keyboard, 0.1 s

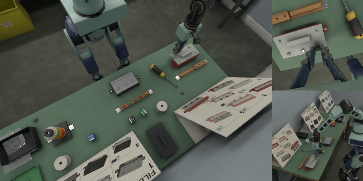R 272 619 476, 1 100 0, -85 1 -52, 18. Base. Camera 701, 4 94 33, 100 -5 0

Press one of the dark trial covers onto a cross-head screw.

> f4 x9
